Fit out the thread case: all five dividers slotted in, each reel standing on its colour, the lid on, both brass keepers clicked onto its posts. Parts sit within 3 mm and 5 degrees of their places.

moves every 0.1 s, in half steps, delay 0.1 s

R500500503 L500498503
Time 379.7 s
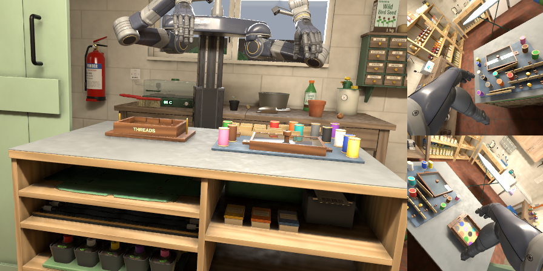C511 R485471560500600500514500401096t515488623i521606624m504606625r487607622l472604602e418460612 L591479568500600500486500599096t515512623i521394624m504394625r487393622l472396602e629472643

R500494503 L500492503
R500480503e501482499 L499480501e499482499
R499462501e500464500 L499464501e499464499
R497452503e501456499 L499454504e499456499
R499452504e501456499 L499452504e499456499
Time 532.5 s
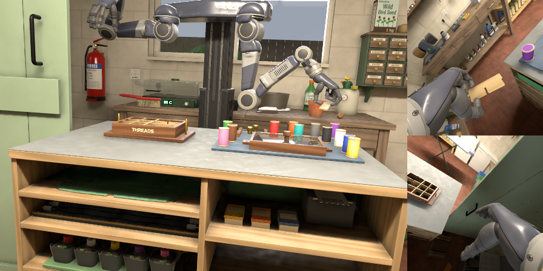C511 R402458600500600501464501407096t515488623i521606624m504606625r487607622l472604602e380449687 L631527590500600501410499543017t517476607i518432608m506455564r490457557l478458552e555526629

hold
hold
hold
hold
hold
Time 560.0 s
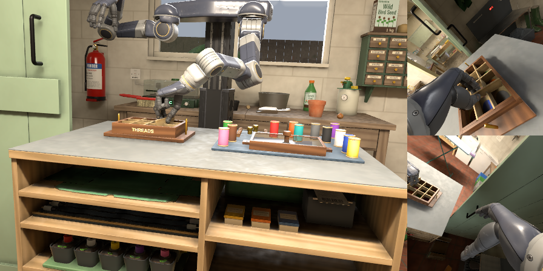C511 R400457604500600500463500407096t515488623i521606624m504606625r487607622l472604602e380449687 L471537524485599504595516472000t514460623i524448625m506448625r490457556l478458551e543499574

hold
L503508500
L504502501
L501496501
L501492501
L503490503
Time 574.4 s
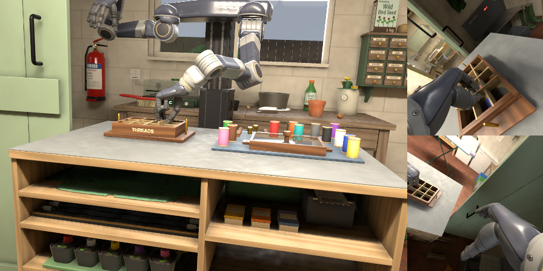C511 R400458604500600500463500407096t515488623i521606624m504606625r487607622l472604602e380449687 L471539524485599501593514466000t516460623i523447625m506449624r490457556l478458551e544499574

L503484500
L501480501
L501482501
L503488503500502500500
hold
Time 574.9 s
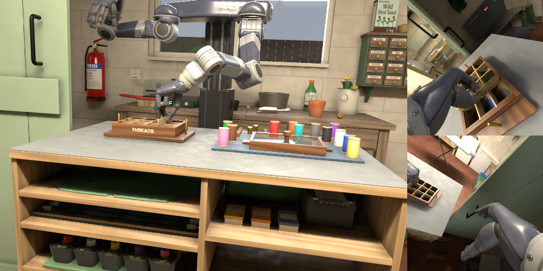C511 R400458604500600500463500407096t515488623i521606624m504606625r487607622l472604602e380449687 L471536523485599501593514466000t515460623i523447625m506449624r490457556l478458551e544498573

hold
hold
L499502504
L496504504501500501500
L497504503
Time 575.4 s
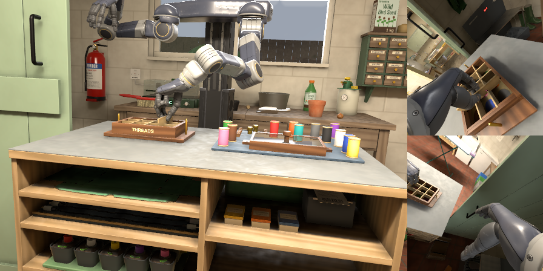C511 R400458604500600500463500407096t515488623i521606624m504606625r487607622l472604602e380449687 L471536524485599501593514466000t515461623i523447625m506449624r490457556l478458551e543498574

L499504501
L501504501
hold
L504500501
L507500501
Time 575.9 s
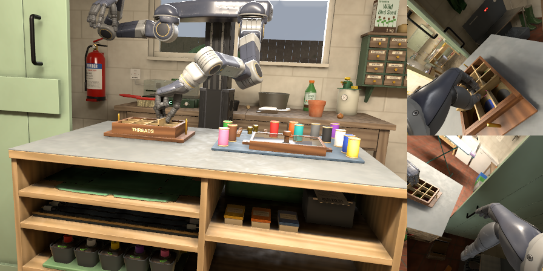C511 R400458604500600500463500407096t515488623i521606624m504606625r487607622l472604602e380449687 L471537523485599501593515466000t515461623i523447625m506449624r490457556l478458551e543498574

L507500501
L507500501
hold
L501498501
L499498501
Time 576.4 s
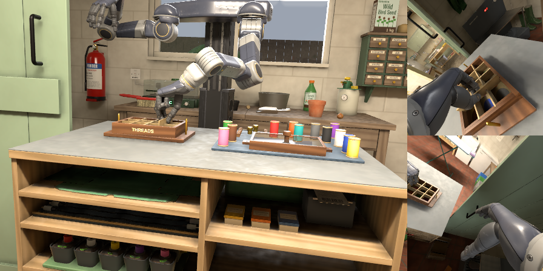C511 R400458604500600500463500407096t515488623i521606624m504606625r487607622l472604602e380449687 L471537523485599502593515466000t515460623i523447625m506449624r490457556l478458551e544498574

L497498503
L497500503
L496500504
L497500503
L500500500
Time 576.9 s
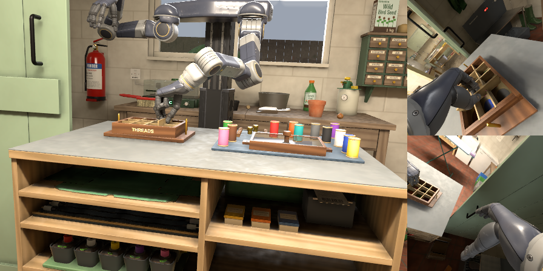C511 R401458604500600500463500407096t515488623i521606624m504606625r487607622l472604602e380449687 L471537523485599501593515466000t515461623i523447625m506449624r490457556l478458551e543498574

L503500500
L503500500
L504500501
L504500504
L503502506
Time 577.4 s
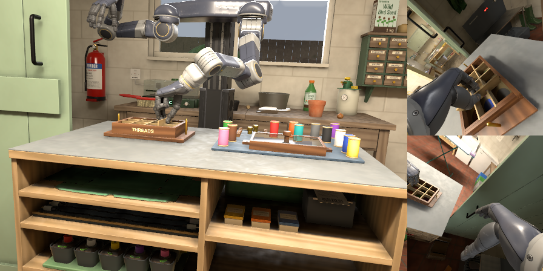C511 R400458604500600500463500407096t515488623i521606624m504606625r487607622l472604602e380449687 L471537523485599501593515466000t515461623i523447625m506449624r490457556l478458551e543498574

L503502506
L501502504
L501502501
L500504500
L500504500
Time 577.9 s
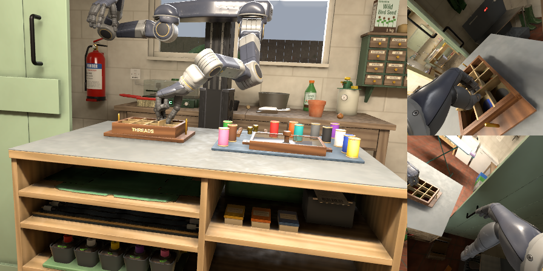C511 R400458604500600500463500407096t515488623i521606624m504606625r487607622l472604602e380449687 L471538524485599501593515466000t515461623i523447625m506449624r490457556l478458551e543499574

L501504501
hold
hold
hold
L501496501503500500500
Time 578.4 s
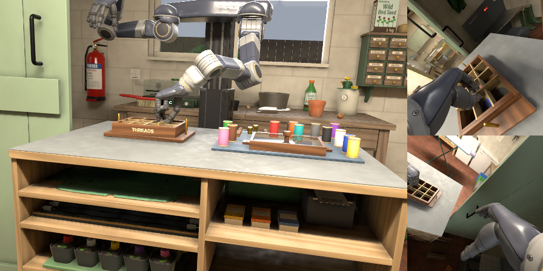C511 R400458604500600500463500407096t515488623i521606624m504606625r487607622l472604602e380449687 L471539524485599502593515466000t515461623i523447625m506449624r490457556l478458551e543499574

L503494500
L501494501504502499500
L501496501504502499500
L501500501
L503504503
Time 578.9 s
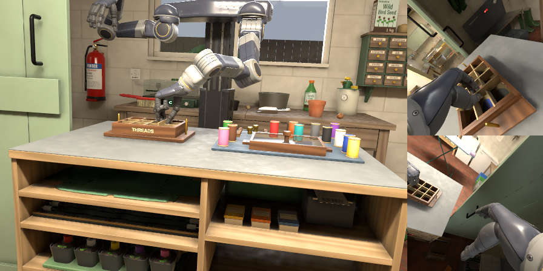C511 R400458604500600500463500407096t515488623i521606624m504606625r487607622l472604602e380449687 L471539523486599505593515466000t515461623i523447625m506449624r490457556l478458551e542497573

L503508503
L501508501
L501506501
L501504501
L503504503
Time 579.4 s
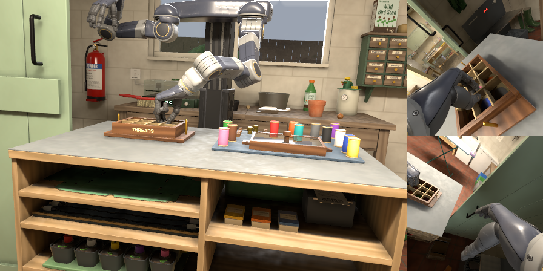C511 R400458604500600500463500407096t515488623i521606624m504606625r487607622l472604602e380449687 L471541523486599505593515466000t515461623i523447625m506449624r490457556l478458551e542497573

hold
hold
L501498501
hold
L501500501
L501502501
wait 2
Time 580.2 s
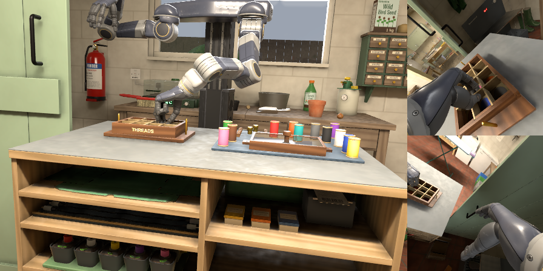C511 R400458604500600500463500407096t515488623i521606624m504606625r487607622l472604602e380449687 L471541523486599504593515466000t515461623i523447625m506449624r490457556l478458551e542497573

Lt496483493i498510496m499508496
Lt501500500i500501500m500501500
Lt500501500i500498500m500499500
Lt499502500i500497500m500497500
Lt499503499i500496499m500496499
Lt499505500i500494500m500492500r500501502l500501501
Lt499505500r500502506l501502505
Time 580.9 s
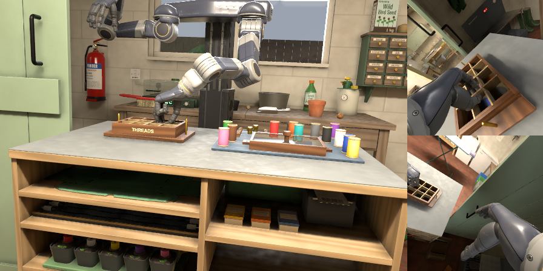C511 R400458604500600500463500407096t515488623i521606624m504606625r487607622l472604602e380449687 L471542523486599505593515466006t516465623i523443625m506445624r490457556l478458551e542497573

Lt500502501r500501504l500501503
L503482503i501499500r500502504l501502505
L503450503r500501505l500500503
L510424501500494500500l500500502e517488489
L525416503500486497500r500499503l500500502
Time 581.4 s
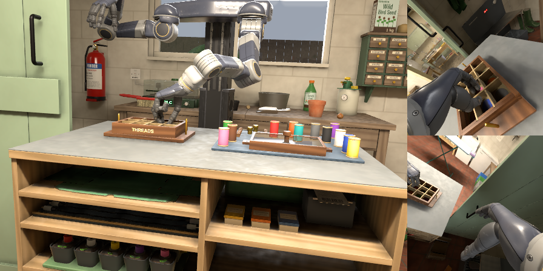C511 R400458604500600500463500407096t515488623i521606624m504606625r487607622l472604602e380449687 L471535524486599504593515466014t515468624i524439625m506439625r490460563l478460557e544496572

L542434505500478497500t500508500i500492500m500491501r500500502
L557468505500470497500t500513500i500487500m500486501r500500501
L565492505500464494500l501500501
L568502505500464494500
L566504504500464494500l501501501
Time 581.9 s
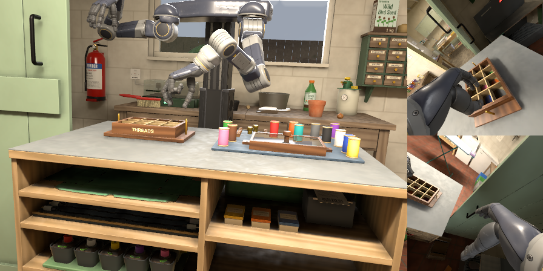C511 R400458604500600500463500407096t515488623i521606624m504606625r487607622l472604602e380449687 L484524524489599500599511492038t515479624i524427625m506426626r490460566l478460559e555505579

L566506504500464494500
L565506505501464496500
L565504505503464494500
L566504504503464494500
L566506504503464494500
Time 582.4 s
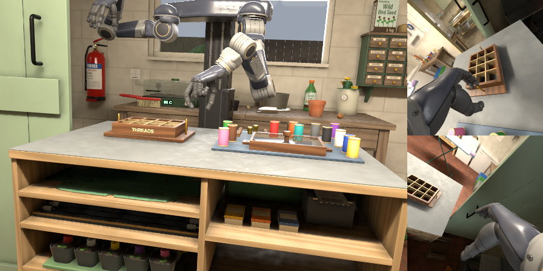C511 R400458604500600500463500407096t515488623i521606624m504606625r487607622l472604602e380449687 L502525525494600499596506526040t515481624i524426625m506425626r490460566l479461560e562513591

L566506504503462494500
L566504504503462494500
L561504504501468496500
L550504504501474496500
L534502503501482496500
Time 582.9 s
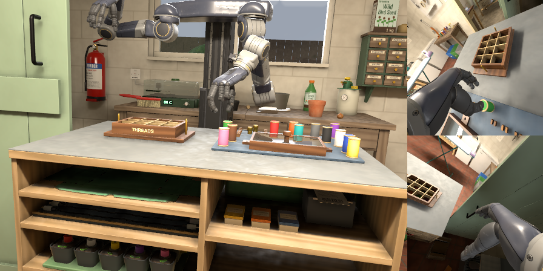C511 R401458604500600500463500407096t515488623i521606624m504606625r487607622l472604602e380449687 L520527526499600499581501558040t515481624i524426625m506425626r490460566l479461560e564518600

L516500501501492499500
hold
hold
hold
hold
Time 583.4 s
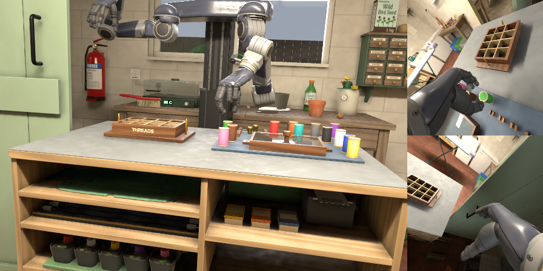C511 R400458604500600500463500407096t515488623i521606624m504606625r487607622l472604602e380449687 L522527526499600500579500561040t515481624i524426625m506425626r490460566l479461560e564518600

L500500503
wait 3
L503520500
L503540500499500499500
L503546503
L503540503
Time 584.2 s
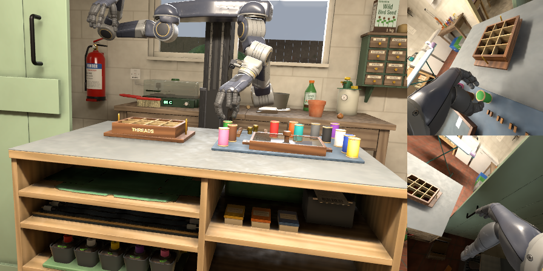C511 R400458604500600500463500407096t515488623i521606624m504606625r487607622l472604602e380449687 L522534526500600500579500561040t515481624i524426625m506425626r490460566l479461560e563520604

L501524501
hold
L501500501
Lt500495500i500505500m500505500
Lt500494500m500506500
Li500505500m500506500
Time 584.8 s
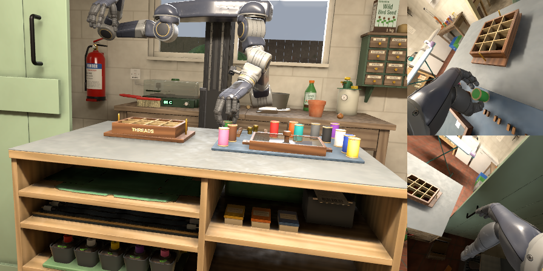C511 R400458604500600500463500407096t515488623i521606624m504606625r487607622l472604602e380449687 L522537526500600499579500561035t515478624i524428626m506428626r490460566l479461560e563520606

Lt500496500i500506500m500506500
Lt500496500i500505500m500506500
Lt500501500i500506500m500501499
Lt500496499i499502499m500502498
Lt500491498i499502499m500504498r500499498l500499498
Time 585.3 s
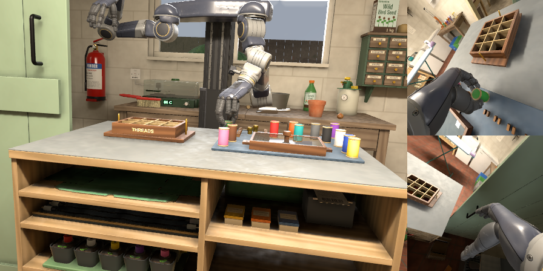C511 R400458604500600500463500407096t515488623i521606624m504606625r487607622l472604602e380449687 L522537526500600499579500561028t515477625i524435626m506433626r490460566l479461560e563520606

Lt501487497i499503499m500505499r500500497l501500497
Lt501491498i500503499m500504499r500500497l501500497
Lt501491498i500504499r500500497l501500497
Lm500505498r500500497
Lr500500497l500500498
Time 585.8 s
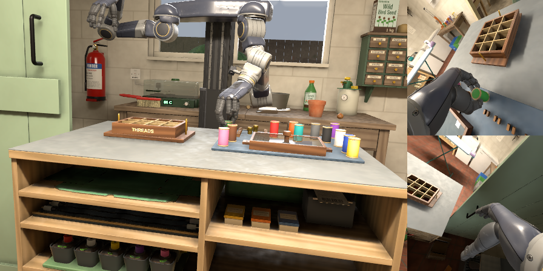C511 R400458604500600500463500407096t515488623i521606624m504606625r487607622l472604602e380449687 L522537526500600499579500561026t515474624i524434625m506433625r490460562l479461556e563520606

Li499505499r500500497l500500498
Lt501491498l500500498
L501494501t501490498r500499497l500499498
L501466501e511492480
L501434501l500499499
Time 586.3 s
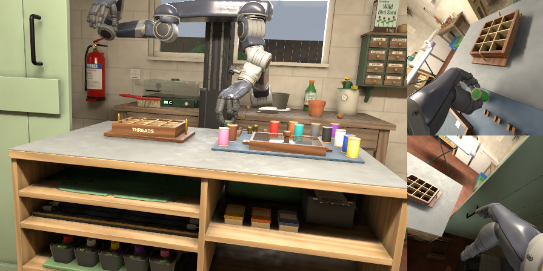C511 R400458604500600500463500407096t515488623i521606624m504606625r487607622l472604602e380449687 L522534526500600500579500561026t515474624i524434626m506434625r490459557l479460552e564520604

L499408501t501489498r500499499l500499499
L484402504m500505499
L452432512
L417468519501502501500t501489497i499506498m500506498r499499499l500499499
L397494522500504500500
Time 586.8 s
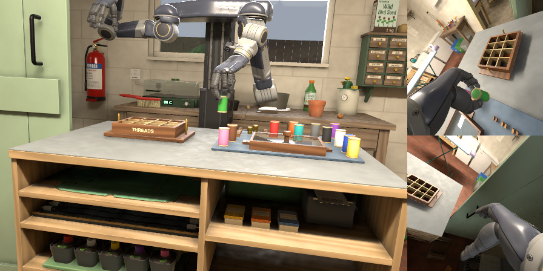C511 R401458604500600500463500407096t515488623i521606624m504606625r487607622l472604602e380449687 L509515528500600500580500560025t515474624i524434625m507434626r490458556l478458551e563514592

L393504523500504500500r500498499
L393508523500504500500t501488497
L396508523500504500500
L396510523500504500500e463486478
L396510523499504501500e460484478
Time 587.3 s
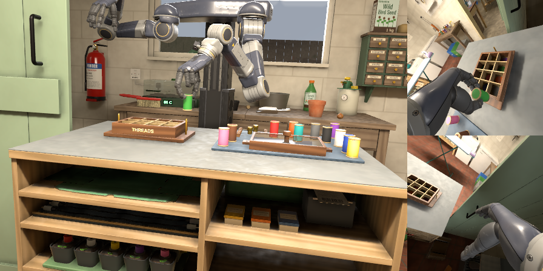C511 R400458604500600500463500407096t515488623i521606624m504606625r487607622l472604602e380449687 L482518534501600500582499558025t515474624i524434625m507434625r490457556l478458550e552511587

L396508523e453482479
L398508523500504503500
L414506519
L435504515499502501500
L466502509
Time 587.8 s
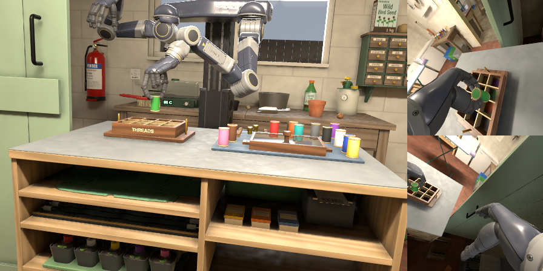C511 R400458604500600500463500407096t515488623i521606624m504606625r487607622l472604602e380449687 L456520539500600500583500555025t515474624i524434625m507434625r490457556l478458550e540506582

hold
L504498501
hold
hold
hold
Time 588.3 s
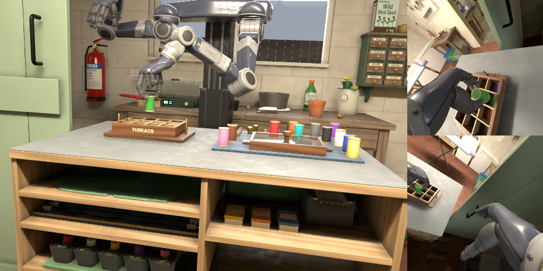C511 R400458604500600500463500407096t515488623i521606624m504606625r487607622l472604602e380449687 L455520539500600500583500555025t515474624i524434625m507434625r490457556l478458550e539506582

L503526500
L506552497
L506562497
L504556499
L503542500
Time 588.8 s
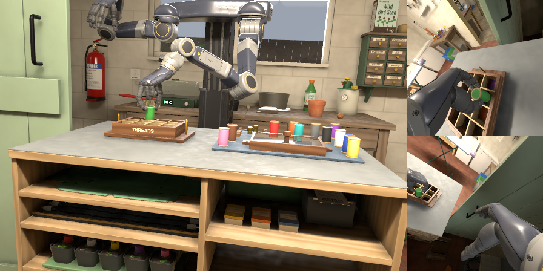C511 R400458604500600500463500407096t515488623i521606624m504606625r487607622l472604602e380449687 L456532538500600500583500555025t515474624i524434625m507434625r490457556l478458550e541510587

L504526501
L503510503
hold
hold
L503500500
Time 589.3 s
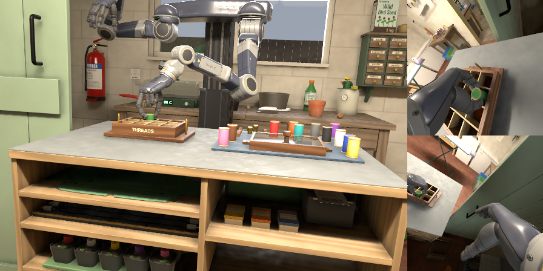C511 R400458604500600500463500407096t515488623i521606624m504606625r487607622l472604602e380449687 L456536538500600500583500555025t515474624i524434625m507434625r490457556l478458550e542511588

Lt501491498i499504499m500504499
Lt500497500i500501500m500501500
Lt500501500i500499500m500499500
Lt500502500i500498500m500498500
Lt500503500i500497500m500497500
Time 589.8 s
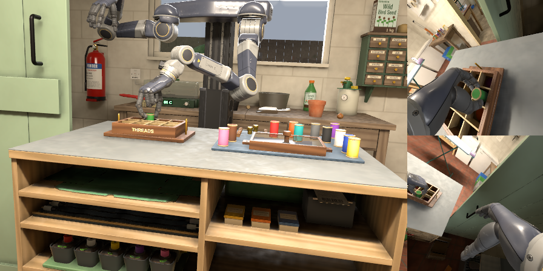C511 R400458604500600500463500407096t515488623i521606624m504606625r487607622l472604602e380449687 L456536538500600500583500555029t515476624i524433625m507433625r490457556l478458550e542511588

Lt500504500i500496500m500496500
Lt500504500i500495500m500494500r500502504l500502503
Lt500502500i500496500l501503504
Lr500502507l500501504
Lr500500504l500501503
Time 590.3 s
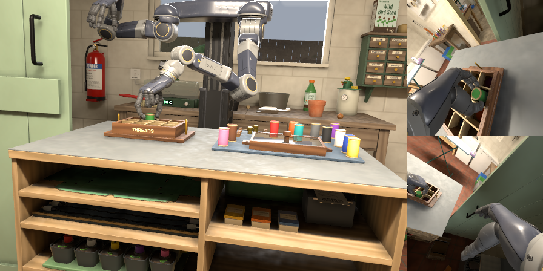C511 R400458604500600500463500407096t515488623i521606624m504606625r487607622l472604602e380449687 L456536538500600500583500555039t515480624i524427625m507426625r490459560l478460554e542511588

L503494500r500500502l500500502
L503468500r500500502
L510440499i500499500l501500502
L538438487r500500502
L571454471501498501500r500500502
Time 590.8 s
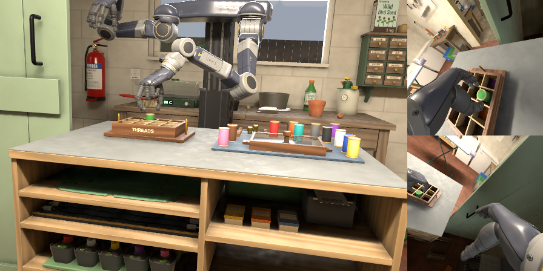C511 R400458604500600500463500407096t515488623i521606624m504606625r487607622l472604602e380449687 L459526537500600499583501555039t515480624i524426625m507426625r490459564l479461557e542509585

L590478463l500500502e544502495
L599496460501496499500r500501501
L600506458
L600506458500498500500
L597506458500496500500
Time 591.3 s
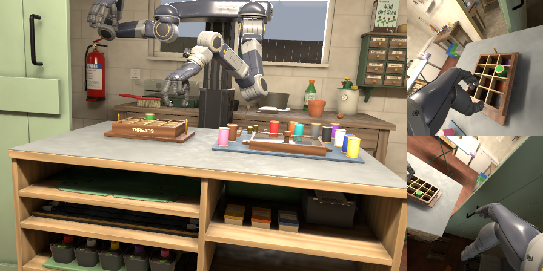C511 R400458604500600500463500407096t515488623i521606624m504606625r487607622l472604602e380449687 L485525526500600500582500557040t515480624i524426625m507426625r490460566l479461559e554511587

L597506458
L600506458500498500500
L600506458500496500500
L600506458
L596506460500496500500
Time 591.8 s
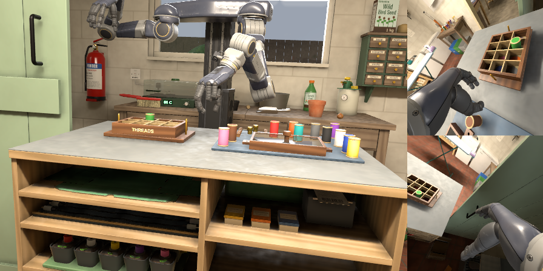C511 R400458604500600500463500407096t515488623i521606624m504606625r487607622l472604602e380449687 L514527513499600500580500560040t515480624i524426625m507426625r490460566l479461559e562512589

L582504466
L563504476e525488491
L535500487
L511500497
hold
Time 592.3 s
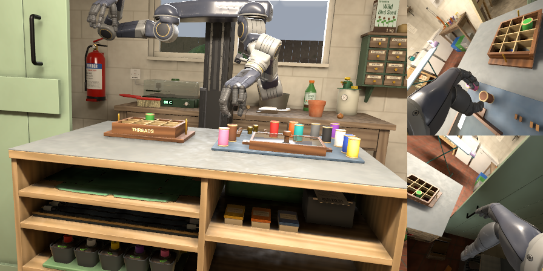C511 R401458604500600500463500407096t515488623i521606624m504606625r487607622l472604602e380449687 L525528508499600500579500561040t515480624i524426625m507426625r490460566l479461559e567510588

hold
L500518503499498499500
L500540503
L500546503
L500538503
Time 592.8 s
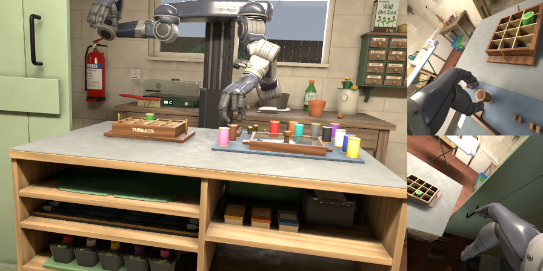C511 R401458604500600500463500407096t515488623i521606624m504606625r487607622l472604602e380449687 L525534508500600500579500562040t515480624i524426625m507426625r490460566l479461559e566512590

L500522503
L501506501
hold
Lt500496500i499504500m500505500
Lt500495500i499505500
Lt500495500i500505500m500505500
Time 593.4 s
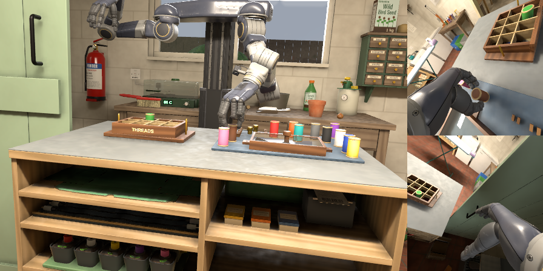C511 R400458604500600500463500407096t515488623i521606624m504606625r487607622l472604602e380449687 L525537508500600500579500562033t515477624i523429625m507429625r490460566l479461559e566513591

Lt500496500i500505500m500505500
Lt500496500i500505500m500505500
Lt499500500i500505500m500503500
Lt500498499i500501499
Lt500492498i500502499m500503498r500500499l500500499
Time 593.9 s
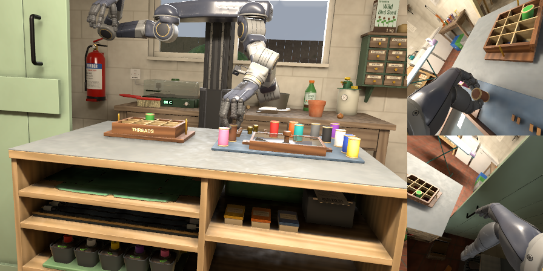C511 R400458604500600500463500407096t515488623i521606624m504606625r487607622l472604602e380449687 L525537508500600500579500562027t515476625i524434626m507433626r490460566l479461559e566513591

Lt501487497i499503499m499505498r500500497l500500497
Lt501487497i499505499l501500497
Lm500506498r500500497
Lm500506498r500500497l501499498
Ll500500498
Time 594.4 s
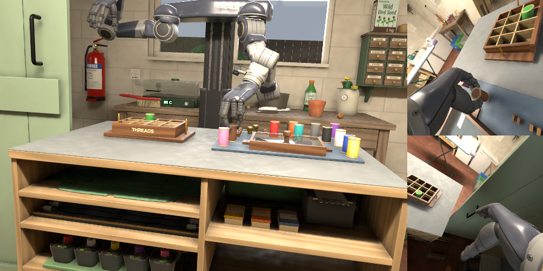C511 R400458604500600500463500407096t515488623i521606624m504606625r487607622l472604602e380449687 L525537508500600500579500562025t515474624i524434625m506433625r491460562l479461556e566513591

Lr500500497l500500498
Lr500500497l500500498
L501494501
L501470501r499499498l500499498
L501440501
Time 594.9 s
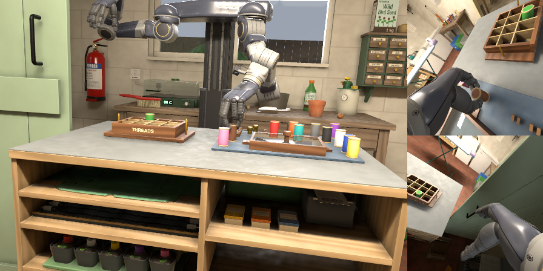C511 R400458604500600500463500407096t515488623i521606624m504606625r487607622l472604602e380449687 L525536508500600500579500562025t515474624i524434625m506433625r491460558l479460553e566512591

L499414501
L490406501r500499499l500499499
L460428503501502499500
L427462506501504499500
L405490508500504500500r500498499
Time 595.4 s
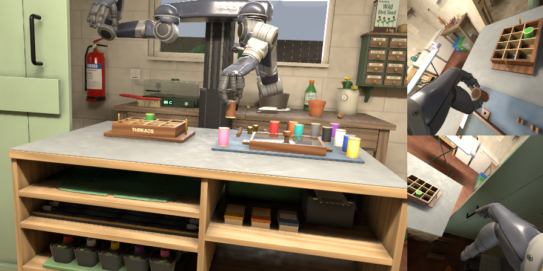C511 R401457604500600500463500407096t515488623i521606624m504606625r487607622l472604602e380449687 L519517508501600500579499561025t515474624i524434625m506433625r490459557l478458551e564505581

L401504506499504501500
L400510508500506500500
L400512508500506500500e462484482
L401510506499504501500
L405510508499504501500
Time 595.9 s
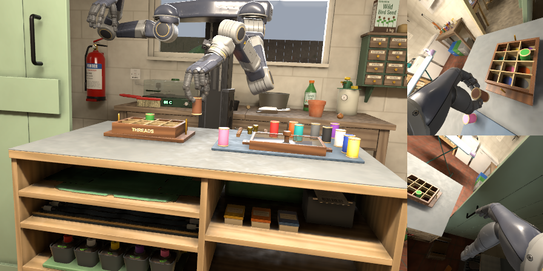C511 R400458604500600500463500407096t515488623i521606624m504606625r487607622l472604602e380449687 L488519510501600500582499557025t515474624i524434625m506433625r490457556l478458551e553502577

L419508508
L439506505499502501500
L469502503499502501500
hold
L504498501
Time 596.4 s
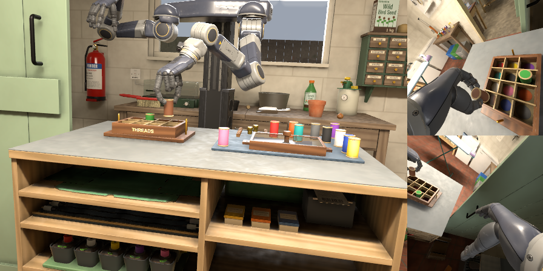C511 R400458604500600500463500407096t515488623i521606624m504606625r487607622l472604602e380449687 L474520511501600500583500555025t515474624i524434625m506433625r490457556l478458551e546500575

hold
hold
hold
L501526501
L503552500
